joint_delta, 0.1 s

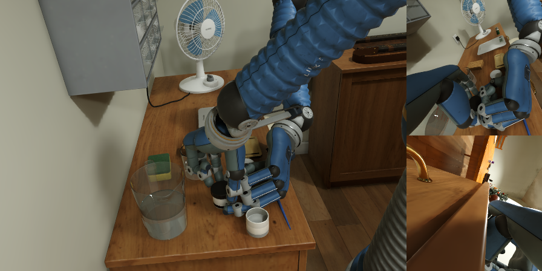R joints 83 15 50 95 138 -44 56, 733 120 16, 94 19 -28, -19 98 0, 35, tips 26 32 198, 27 117 200, 10 70 119, -19 65 107. L joints 114 18 27 84 8 -20 -79, 744 122 58, 0 0 -100, -45 89 0, 59, tips 26 -32 198, 41 -117 200, 11 -117 199, -18 -64 106. Torso joints 330. Camera 759 775 578, 2 -87 -50, -99 3 -10

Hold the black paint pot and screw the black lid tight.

R500499500500501499499475t500513500i501487500m500500500r500500500 L500500500500500500500476t500487500i500514500m500513500r500500499
